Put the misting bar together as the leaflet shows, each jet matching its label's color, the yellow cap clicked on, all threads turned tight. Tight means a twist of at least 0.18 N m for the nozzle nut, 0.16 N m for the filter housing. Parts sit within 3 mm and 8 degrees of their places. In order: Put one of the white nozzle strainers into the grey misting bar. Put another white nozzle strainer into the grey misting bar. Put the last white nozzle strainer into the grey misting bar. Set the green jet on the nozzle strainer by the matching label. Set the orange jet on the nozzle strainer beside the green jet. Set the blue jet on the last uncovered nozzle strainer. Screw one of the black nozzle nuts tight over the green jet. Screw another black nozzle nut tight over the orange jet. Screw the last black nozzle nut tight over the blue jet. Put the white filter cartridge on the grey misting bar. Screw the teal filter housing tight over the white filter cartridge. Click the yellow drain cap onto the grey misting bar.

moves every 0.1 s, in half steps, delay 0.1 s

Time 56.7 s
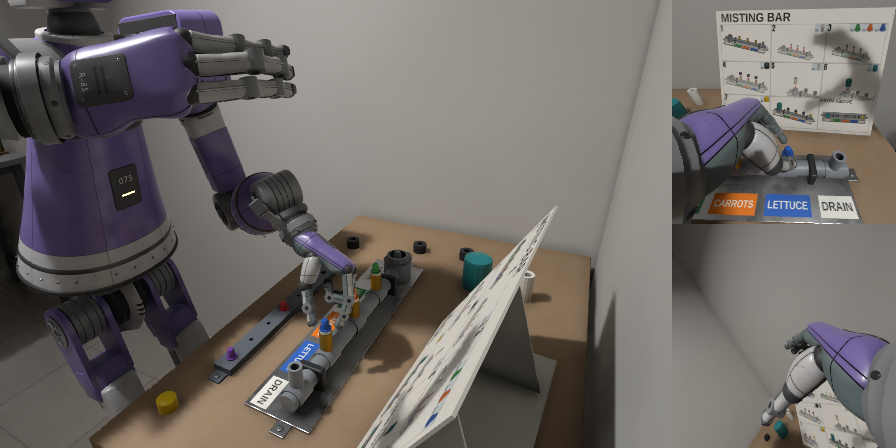C525 R473511354549524584586470458096t515488623i521606624m504606625r487607622e367550313 L489603383490585448402500519016t516475625i515432625m507457570r490460564e436591474

L500484500m499500502
L500468500t500499499m499500502
L500460500m500500502
L500456500
L500464500
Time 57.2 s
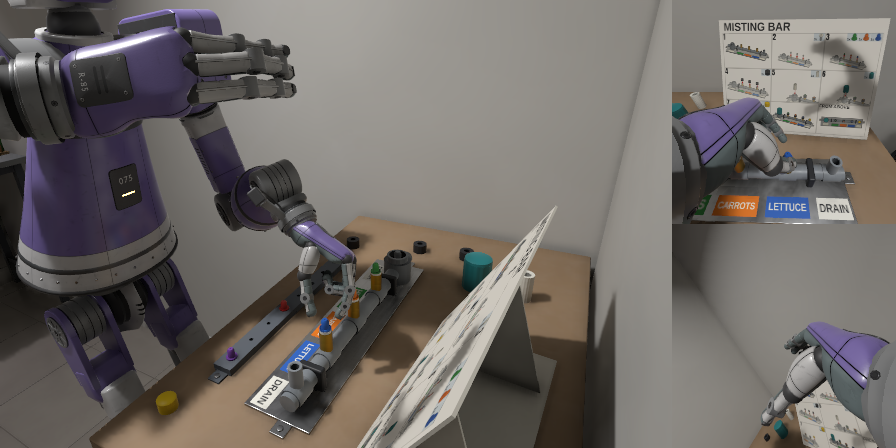C525 R473511354549524584586470458096t515488623i521606624m504606625r487607622e367550313 L489596383490585448402500519015t516474624i515431625m506457573r490460566e439590471

L500474500
L500488500
hold
hold
hold
Lt499504501i500496501m499500503
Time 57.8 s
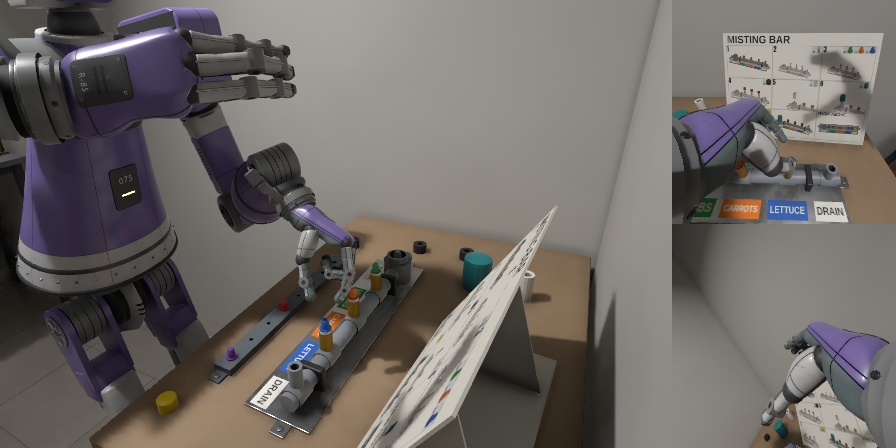C525 R473511354549524584586470458096t515488623i521606624m504606625r487607622e367550313 L489591383490585448402500519015t516474624i515431625m507457574r490460566e440590470

Lt499514503i502484503m499498519
Lt499527501i504473501m498478541
Lt500532498i506471498m498452546
Lt501524496i506479496m501441530
Lt501513497i505489497m502461510
